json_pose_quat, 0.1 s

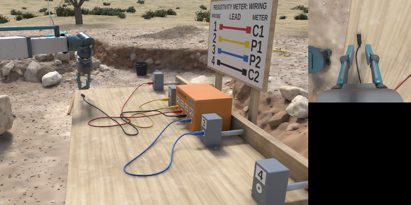R 652 468 66, -9 33 -94, 97 25 0, 28. Base. Camera 654 -941 411, 23 92 -30, 97 -24 0
{"arm": {"position": [0.652, 0.468, 0.066], "rotation": [0.137, -0.605, -0.777, -0.105], "gripper": 0.028}, "base": [0.000, 0.000, 0.000]}

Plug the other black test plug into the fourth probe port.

{"arm": {"position": [0.650, 0.471, 0.064], "rotation": [0.139, -0.604, -0.778, -0.104]}}
